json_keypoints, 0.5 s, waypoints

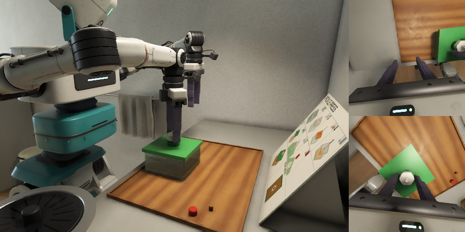R 400 57 125, -1 0 -100, 63 -78 0, 61. L 399 292 194, 0 0 -100, -4 -100 0, 64. Base. Camera 672 -618 390, -36 90 -26, 93 37 0
{"right": {"points": [400.2, 57.4, 244.6, 374.2, 88.8, 124.8, 424.9, 26.1, 124.5]}, "left": {"points": [399.4, 292.1, 314.1, 397.4, 250.2, 194.1, 401.0, 334.1, 194.1]}, "base": [0.0, 0.0, 0.000]}

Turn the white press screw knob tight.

{"right": {"points": [400.5, 57.0, 244.7, 383.2, 69.0, 124.8, 416.7, 46.0, 124.6]}, "left": {"points": [399.4, 292.2, 314.0, 397.5, 250.3, 194.0, 401.1, 334.2, 194.0]}}
